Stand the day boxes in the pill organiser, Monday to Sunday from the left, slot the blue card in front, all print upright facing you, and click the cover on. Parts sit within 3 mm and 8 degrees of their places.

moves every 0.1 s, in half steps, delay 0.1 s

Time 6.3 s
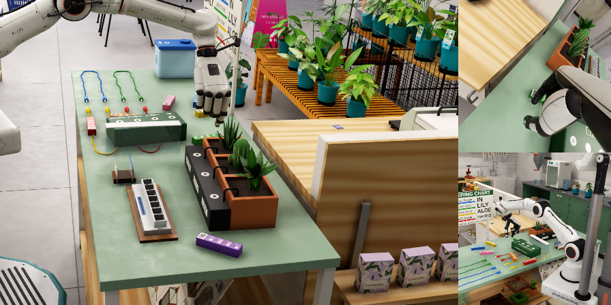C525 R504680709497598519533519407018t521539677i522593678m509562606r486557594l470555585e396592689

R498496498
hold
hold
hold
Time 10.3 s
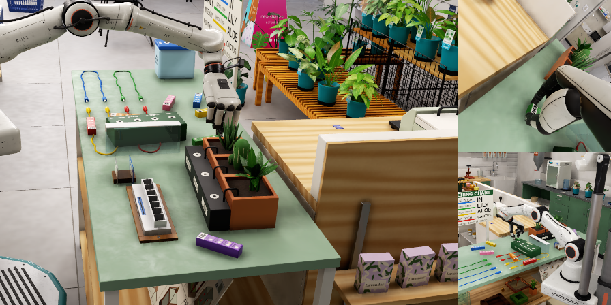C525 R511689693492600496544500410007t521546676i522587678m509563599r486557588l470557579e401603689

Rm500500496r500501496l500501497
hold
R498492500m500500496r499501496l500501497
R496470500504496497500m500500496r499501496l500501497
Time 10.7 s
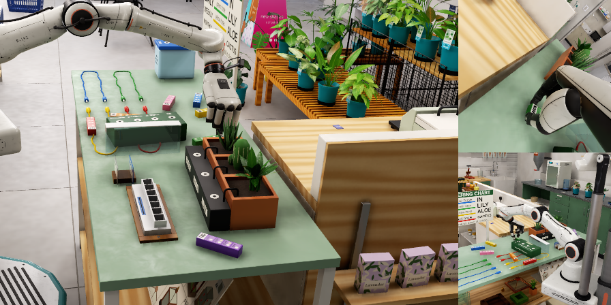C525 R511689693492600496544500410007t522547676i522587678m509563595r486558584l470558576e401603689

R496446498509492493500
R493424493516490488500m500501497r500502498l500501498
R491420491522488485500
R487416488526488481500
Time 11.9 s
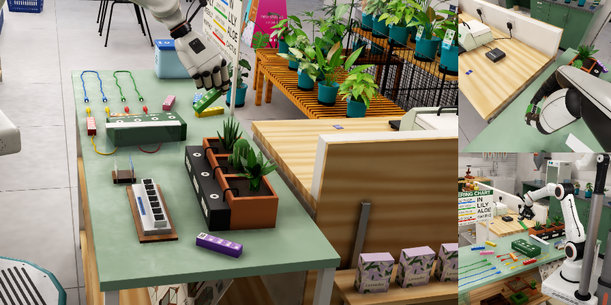C525 R505645685531585543561517423008t522547676i522588678m509564590r486560580l469560572e365557667

R450464444525510475500
R447482437523514477500
R446496433521516476500
R444506431521518476500
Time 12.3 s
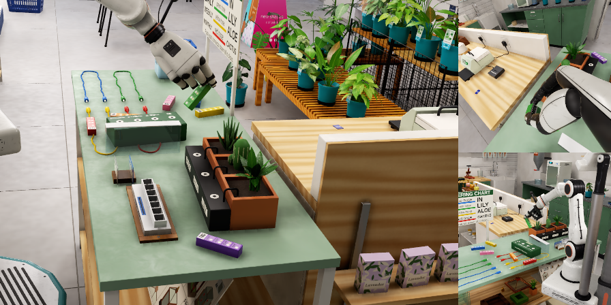C525 R495638673550568553558519421008t522547676i522588678m509564590r486560580l469560572e348550662

R444512431523518479500
R450516432524518481500
R456516428524518481500
R462516427523518479500
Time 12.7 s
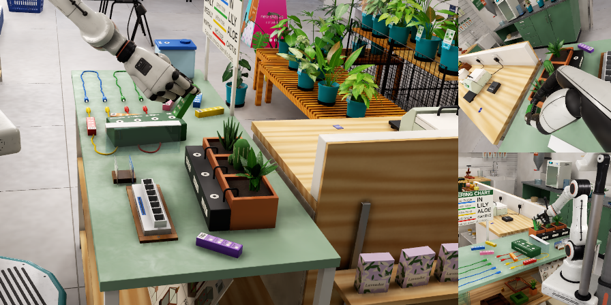C525 R485640658567548556551525418008t522547676i522588678m509564590r486560580l469560572e337548659

R467516425523518479500
R473518422521520478500t504524492m500500499r499501499
R479518421517522476500
R487518420515522476500
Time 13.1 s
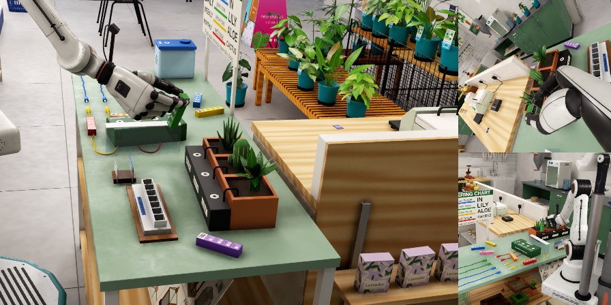C525 R479642641581527552544531416008t522547676i522587678m509564589r486561579l469560572e338548657

R494518417513522475500
R502520414509524473500
R506520414506524470500
R510518417502522470500
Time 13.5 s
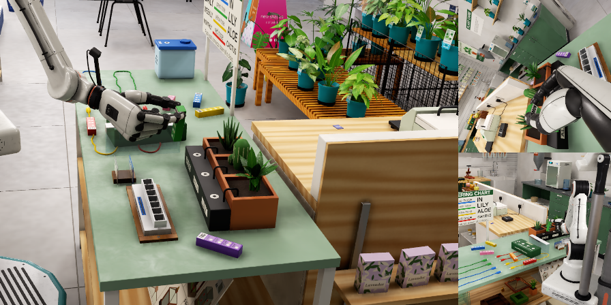C525 R479645621592506539536530412008t522547676i522587678m509564589r485561579l469560572e350551650

R512516421499522472500
R510514435497518477500
R506512452496514483500
R503506476497508490500
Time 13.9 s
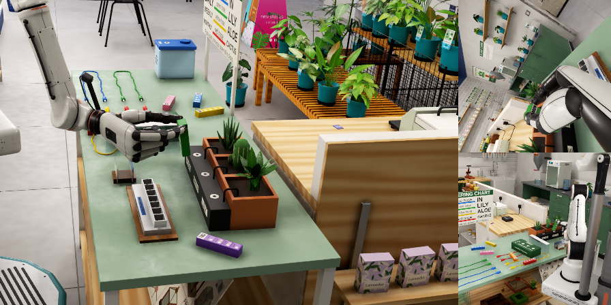C525 R481648605596489527529523407008t522547676i522587678m509564589r485561579l469560572e366560641

R503500494
hold
hold
hold
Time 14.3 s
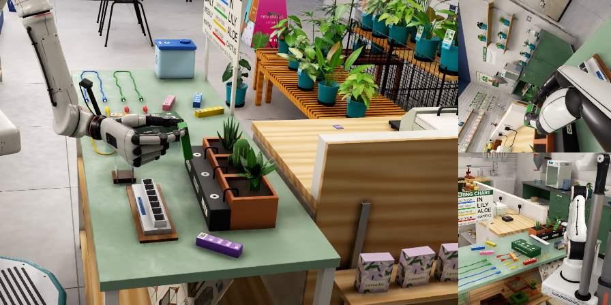C525 R481648603596486525528521406008t522547676i522587678m509564589r485561579l469560572e369563639

hold
hold
R500498502
hold
R500498502
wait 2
B496500500
B484499500
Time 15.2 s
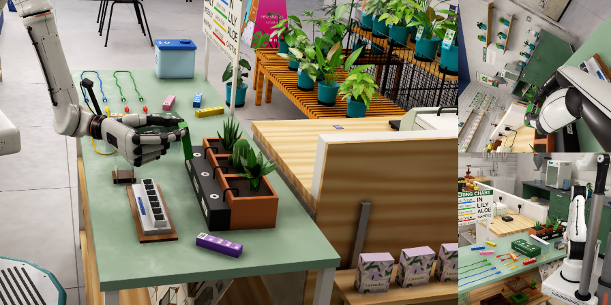C525 R482648603596486525528521406008t522547676i522587678m509564589r485561579l469560572e369563639

B469498500
B456498501
B448498501
B446497500
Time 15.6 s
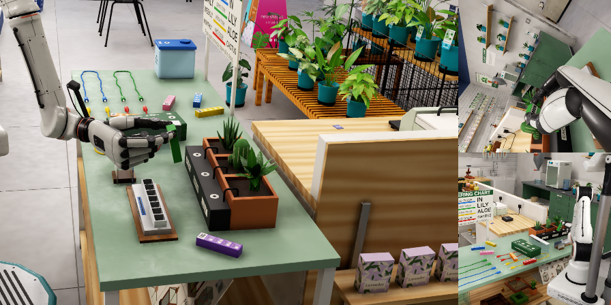C525 R473648596596486525528521406008t522547676i522587678m509564589r485561579l469560572e360562632

B452497500
B461498501
B475499500
hold
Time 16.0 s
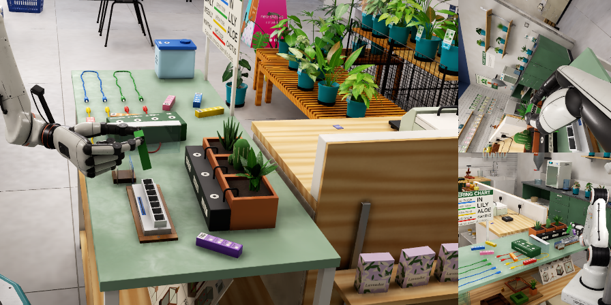C525 R455648583596486526528521406008t522547676i522587678m509564589r485561579l469560572e343563619

hold
R513514510 B500500500
R515526512
R515528512500502500500
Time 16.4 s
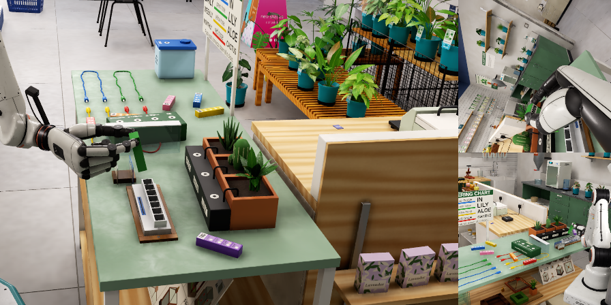C525 R455649582596487525528521406008t522547676i522587678m509564589r485561579l469560572e343563617

R515524512
R509514507
hold
hold
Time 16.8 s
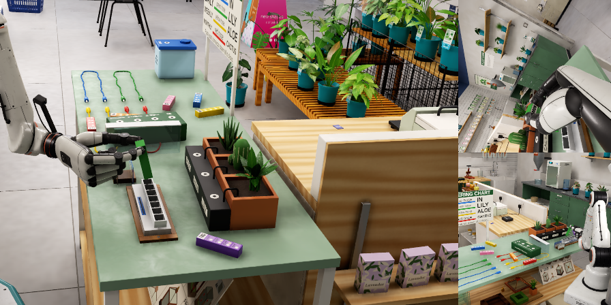C525 R458655584596486525527521406008t522547676i522587678m509564589r485561579l469560572e348567617

hold
R498498502
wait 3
R496498502
hold
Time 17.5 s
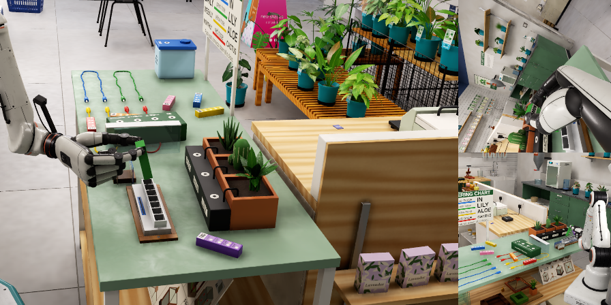C525 R458655584596487525527521406008t522547676i522587678m509564589r485561579l469560572e348567617

hold
hold
R501500512498498500500
R501502524498498502500
R502510532
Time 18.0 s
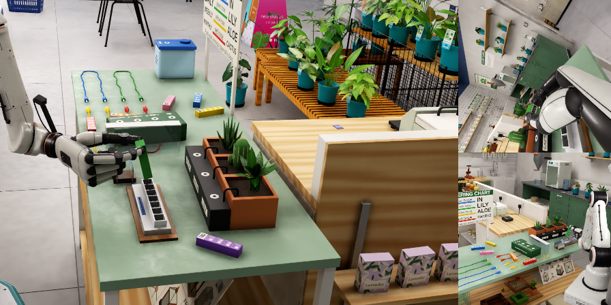C525 R458655585596487526528520406008t522547676i522587678m509564589r485561579l469560572e348567617

R502516532
R503520529
R501516522
R498516514
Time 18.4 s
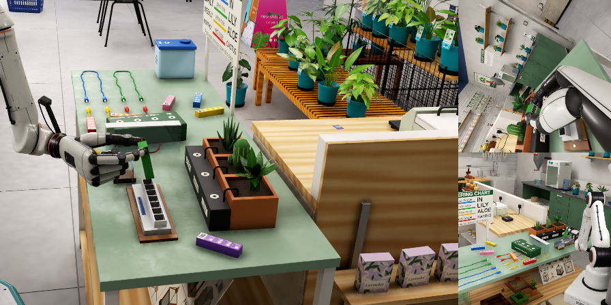C525 R458659592596488525527521406008t522547676i522587678m509564589r485561579l469560572e351569620

R497514508
R498510504
R498506500
R495504495
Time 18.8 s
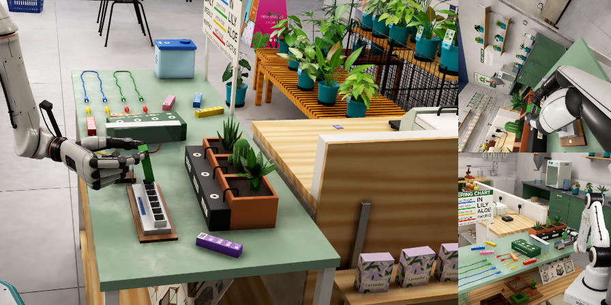C525 R458662593596488525528520406008t522547676i522587678m509564589r485561579l469560572e353571620

R491500491498500500500
R491498489496500502500
R494498487493500505500
R500494498485500510500
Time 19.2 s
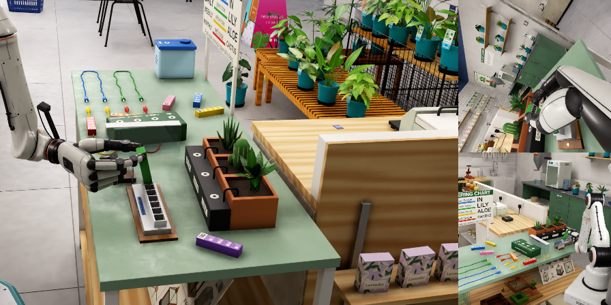C525 R457662591596489526527519406008t523547676i522587678m509564589r485561579l469560572e353571619

R508492513474500515500
R511492522472500517500
R511492524474500517500
R511496522478500515500
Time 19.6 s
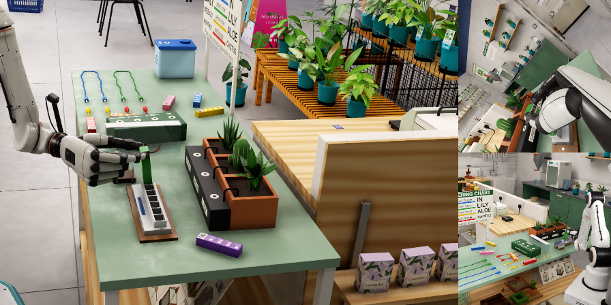C525 R459662594596505526526505404008t524546676i522587678m509564589r485561579l469560572e350568621

R509498521485500510500
R504502515
R501502510500500500500
R499502506502500498500
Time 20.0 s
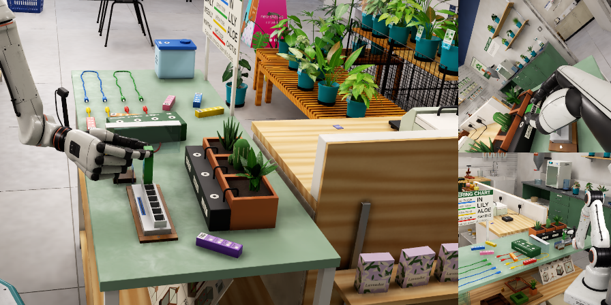C525 R461663597596513525526497403008t523546676i522587678m509564589r485561579l469560572e349566624

R500500502
hold
R498498500
hold
hold
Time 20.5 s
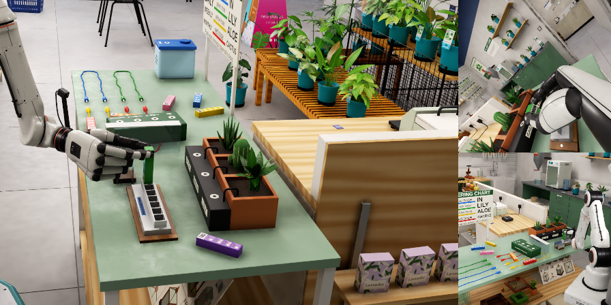C525 R461663598596512525526498403008t523547676i522587678m509564589r485561579l469560572e350567624

R498504500502500498500
R496512502504500497500
R496518502
R498514502
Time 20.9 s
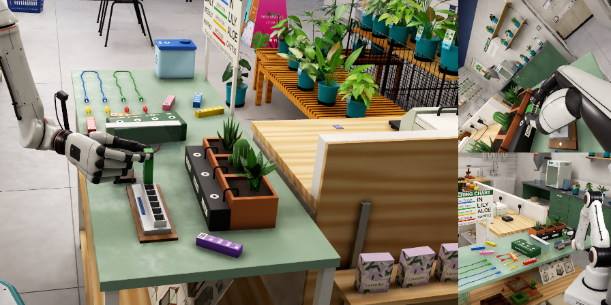C525 R461665598596510526526500403008t523547676i522587678m509564589r485561579l469560572e351568624

R500508500
hold
R498498502
hold
Rt502518495i502481494
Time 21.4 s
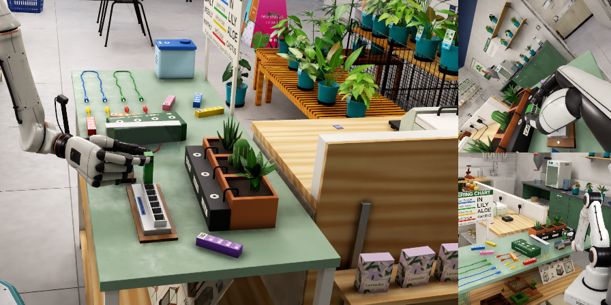C525 R461667598596510526526500403008t523547676i522587678m509564589r485561579l469560572e353570623

R498504500t501506498i501494498
R498512500t500499500i500501500
Rt500499500
R498502502t500498500i500502500
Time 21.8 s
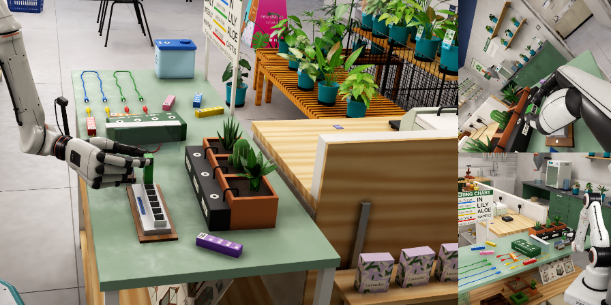C525 R461669598596510526526500403010t523545676i522589678m509564589r485561579l469560572e354571623

Rt500498500i500502500
Rt500494500i500505500m500499503r500499502l500499502
Rt500492500i500507500
Rt499493500i499506500m500498510r500497509l501497507
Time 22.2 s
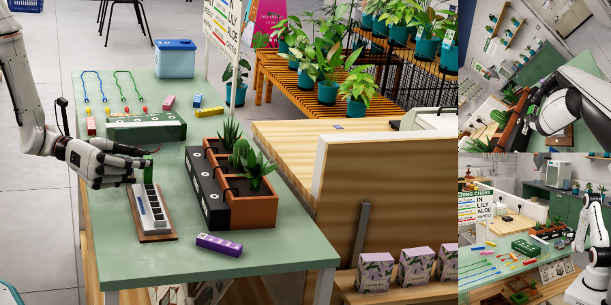C525 R461669598596510526526500403016t522541676i522593678m509563590r485560580l468559573e354571623

Rm500500509r500498506l502496506
Rm499500509l501498507
R494496499m499500503r500500503l501499506
R476480497502500502500m500500503l500501504
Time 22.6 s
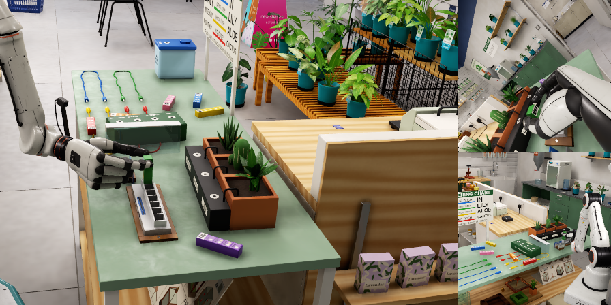C525 R461669598596510526526500403023t522535676i521598678m509562601r485558587l469556581e354571623

R456462497504500502500m500500503r500500503l501500503
R444448513505494505500r500500503
R443444539507486509500m500500503r500500503
R456452567507480511500r500500503
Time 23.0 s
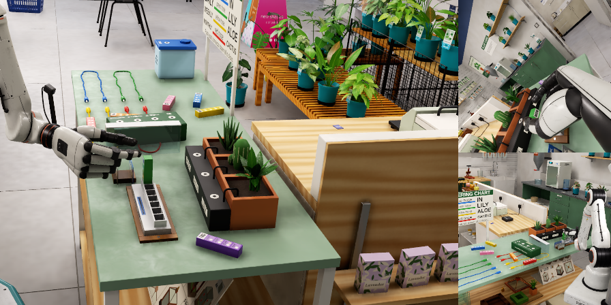C525 R450659601594513530530505405023t521535676i521598678m509561604r486558592l470555585e339559625

R471466587506476513500r500499502
R488478599504472515500
R499486605500468514500
R507492606498468514500
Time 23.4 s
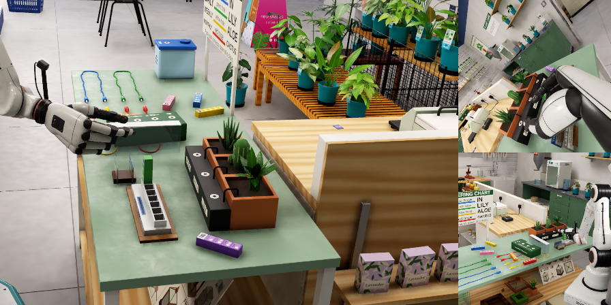C525 R446654619587520545544511411023t521535676i521598678m509561605r486557594l470556585e327553631

R512494602498468514500
R514496602494468513500
R516496605492468515500
R516496605490470515500
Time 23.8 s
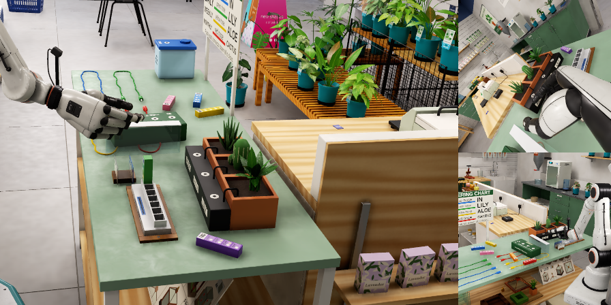C525 R448654643572529563562515423023t521535676i521598678m509561605r486557594l470556585e321551635

R516496605488470515500
R515498607486468512500
R517496607482470512500
R517496605481472510500
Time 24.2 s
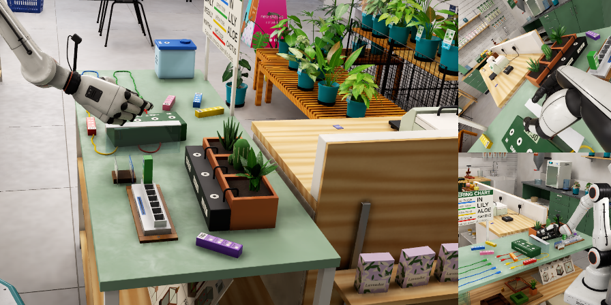C525 R450654667554542573575515436023t521535676i521598678m509561605r486557594l470556585e320550638

R517496607481472508500
R515496607479472508500
R515494609477474505500
R515496611475476503500
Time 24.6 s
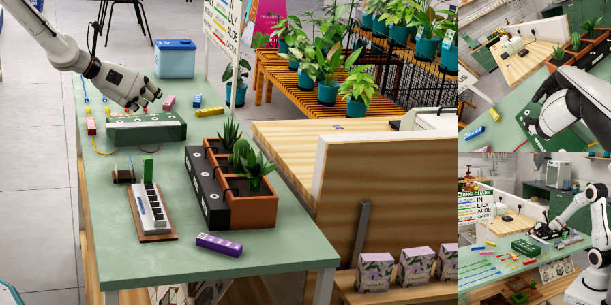C525 R453654690536556575586511450023t521535676i521598678m509561605r486557594l470556585e322551643

R515498611476478501500
R515496609476478499500
R513496608476480499500
R513500610476480499500
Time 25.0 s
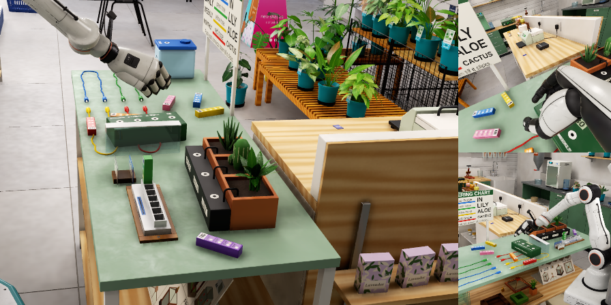C525 R456655714523570568593504464023t521535676i521598678m509561605r486557594l470556585e328553649

R513506610476480499500
R515514607476482501500
R516520605478482501500
R514532598478484501500
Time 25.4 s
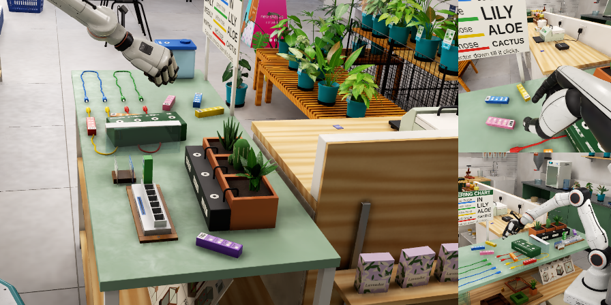C525 R458659738513582556597500477023t521535676i521598678m509561605r486557594l470556585e335559660

R511546588478486501500
R510562568477488503500
R508570547477492503500
R505564525482496502500
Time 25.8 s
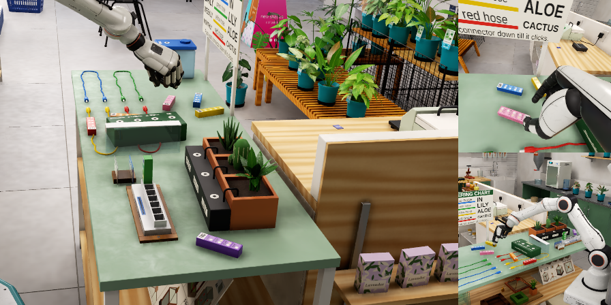C525 R460673756505592539599500488023t521535676i521598678m509561605r486557594l470556585e347573675

R501550508490500501500
R500526498496500500500
R500506498
hold
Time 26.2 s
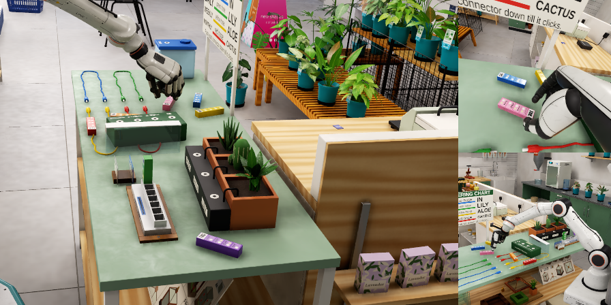C525 R460681757504594534599500489023t521535676i521598678m509561605r486557594l470556585e349577678

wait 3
R498498496
R501498494
hold
hold
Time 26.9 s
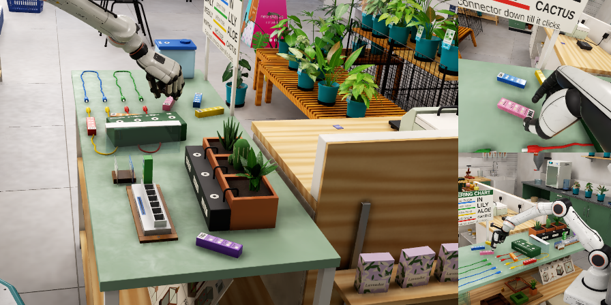C525 R461681757504594534599500489023t521535676i521598678m509561605r486557594l470556585e349577678

hold
R500508500
R500520500
R500528500
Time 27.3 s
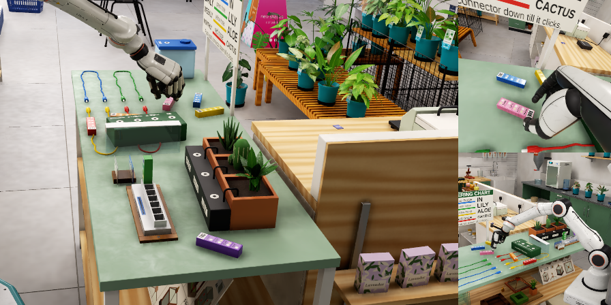C525 R461682757504594534599500489023t521535676i521598678m509561605r486557594l470556585e350577678

R500528498
R500526498
R500520498500502500500
R498508498
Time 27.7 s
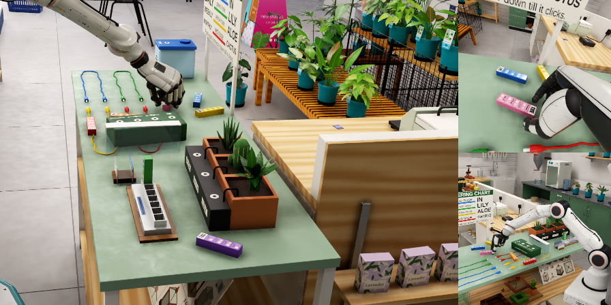C525 R461689757504594534599500489023t521535676i521598678m509561605r486557594l470556585e351580680

hold
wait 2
Rt500502500i500497500
Rt500504500i500495500
Rt500504500i500495500
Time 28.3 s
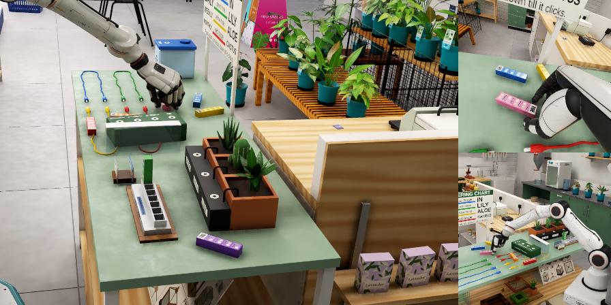C525 R461689757504594534599500488023t521535676i521598678m509561605r486557594l470556585e352581680

Rt500504500i500494500
Rt500503500i500494500
Rt500503500i500494500
Rt499503500i500494500
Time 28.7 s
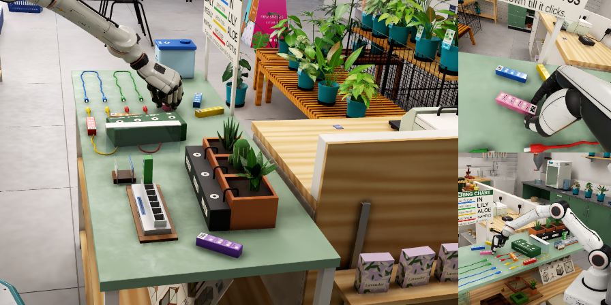C525 R461689757504594534599500488015t522540676i522591678m509562605r486557594l470556585e352581680

Rt500504500i501494500
Rt499500500i500498499
Rt501508498i502490497m500500499r500501498l500500499
Rt502518494i503482493m500500496r500500496l501500496
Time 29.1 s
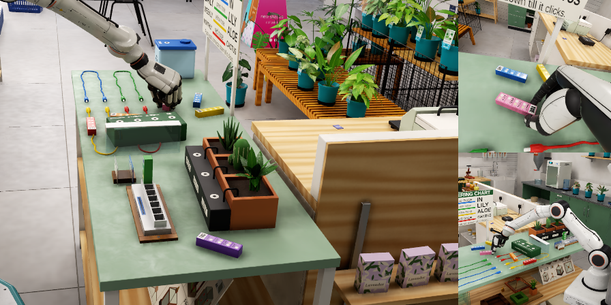C525 R461689757504594534599500488011t521541677i522586678m509562605r486557594l470556585e352581680

Rt503527492i504475491r500500496
Rm500500495r500500496l501501496
Rm500500495r500500496l501501496
Rr500501496
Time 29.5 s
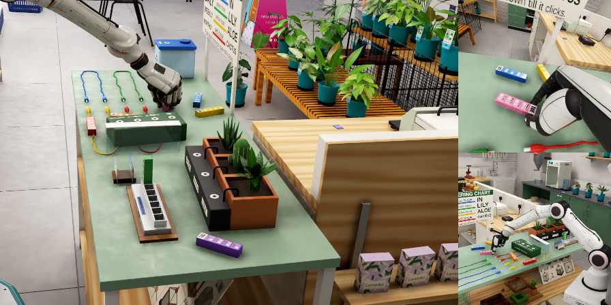C525 R461689757504594534599500488008t522544676i522585678m509562601r486557589l470556581e352581680

Rm500500496r500501496l500501497
Rm500500496r500501496l500501497
R500494498
R498470498504504500500m500500496r500501496l500501497
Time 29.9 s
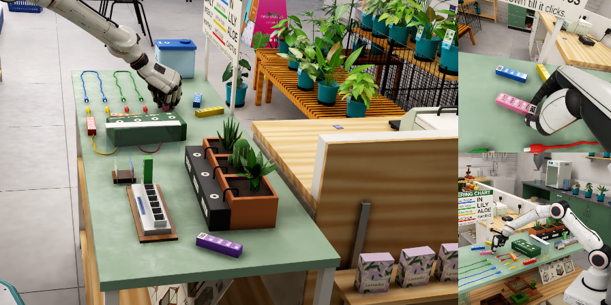C525 R461689757504594534599500488008t522544676i522585678m510562595r486558584l470558576e352581680

R498442496508510501500m500500496l500501497
R497424488514520504500
R496422479517526510500m500501497r499502498l500501499
R497422471519530512500
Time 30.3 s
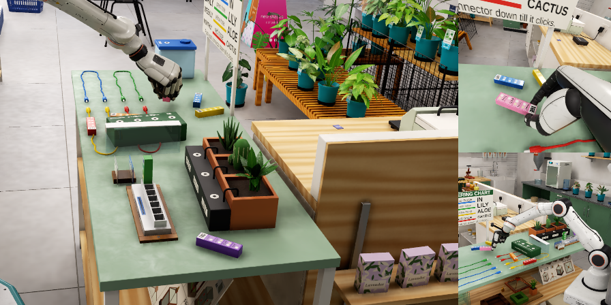C525 R461679756506592539598502480008t522544676i522585678m510562591r486558581l469559573e348576678

R496426463517530512500
R496436453516530514500
R494442447516530516500
R495450443514530516500
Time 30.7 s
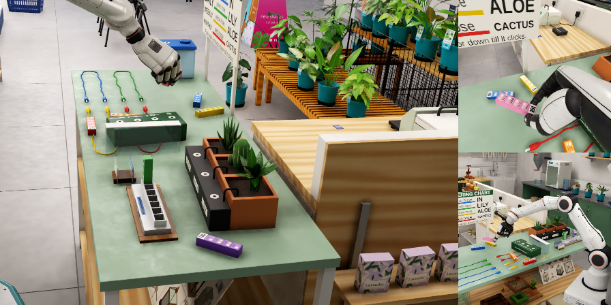C525 R460663749508586550590515460009t522544676i522585678m510563589r486560580l469559572e343568671

R493458439514528516500
R494466435514528518500
R494470431514530518500
R492476433514530518500
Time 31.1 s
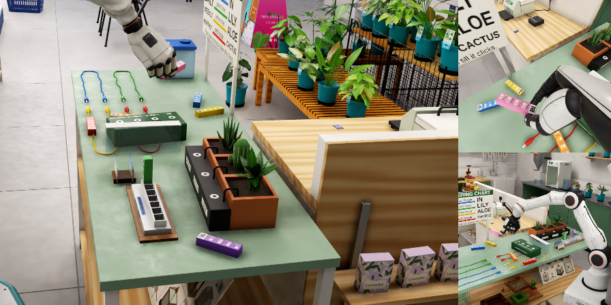C525 R460653736511581558576531443009t522544676i522585678m510563589r486560580l469559572e339563665

R492480431514530518500
R492484431514528518500
R492488431514528520500
R494490433514528520500
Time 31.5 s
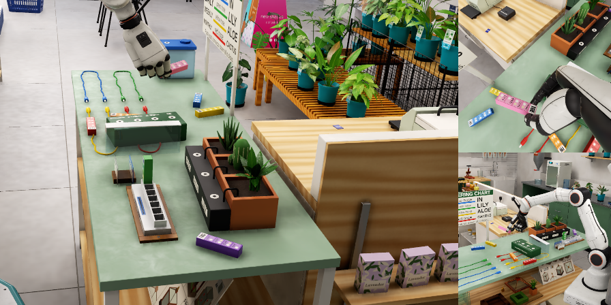C525 R458649722515575564557546432009t522544676i522585678m510563589r486560580l469559572e336559658

R492492433512528518500
R492494433512528518500
R492494433514530518500
R492494433516530518500
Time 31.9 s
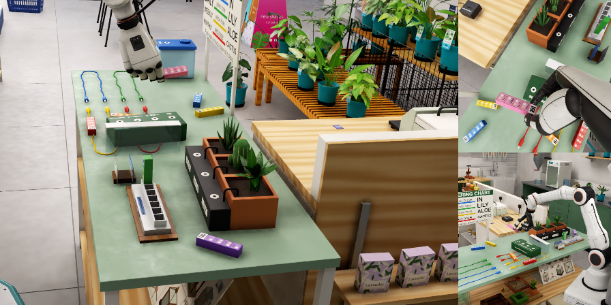C525 R457647708519571568535560428009t522544676i522585678m510563589r486560580l469559572e334557653

R492492433516528518500
R492494435514528518500
R492494437514528518500
R492494437516528516500
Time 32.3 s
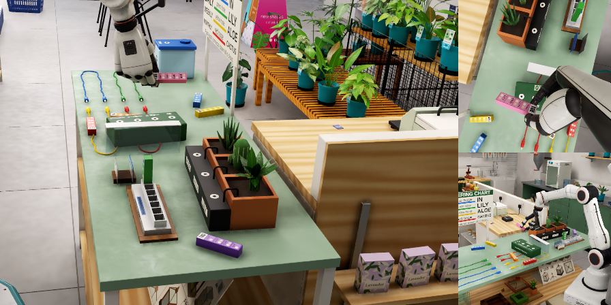C525 R456645694526565571510572431009t522544676i522585678m510563589r486560580l469559572e333556648

R492494437516528516500
R490494436516528516500
R489494438518528516500
R491494439518528516500
